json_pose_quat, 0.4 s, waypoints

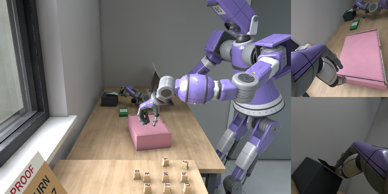R 606 -557 86, 60 -69 -42, 28 -31 91, 0, tips 14 44 124, 21 54 125, 4 54 125, -12 49 120. L 612 99 147, -7 -4 -100, -49 87 0, 22, tips 15 -29 125, 21 -66 125, 4 -65 125, -12 -66 121. Base. Camera 945 968 569, -32 -90 -31, -95 33 2
{"right": {"position": [0.606, -0.557, 0.086], "rotation": [0.505, 0.789, 0.295, 0.188], "gripper": 0.000, "thumb": [0.014, 0.044, 0.124], "index": [0.021, 0.054, 0.125], "middle": [0.004, 0.054, 0.125], "ring": [-0.012, 0.049, 0.120]}, "left": {"position": [0.612, 0.099, 0.147], "rotation": [0.041, 0.251, -0.967, 0.012], "gripper": 0.022, "thumb": [0.015, -0.029, 0.125], "index": [0.021, -0.066, 0.125], "middle": [0.004, -0.065, 0.125], "ring": [-0.012, -0.066, 0.121]}, "base": [0.000, 0.000, 0.000]}

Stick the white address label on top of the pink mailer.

{"right": {"position": [0.608, -0.556, 0.113], "rotation": [0.500, 0.791, 0.297, 0.188], "thumb": [0.019, 0.067, 0.113], "index": [0.020, 0.038, 0.117], "middle": [0.004, 0.045, 0.121], "ring": [-0.012, 0.047, 0.120]}, "left": {"rotation": [0.042, 0.253, -0.967, 0.008], "gripper": 0.021, "index": [0.021, -0.066, 0.126], "middle": [0.004, -0.066, 0.125], "ring": [-0.012, -0.067, 0.121]}}
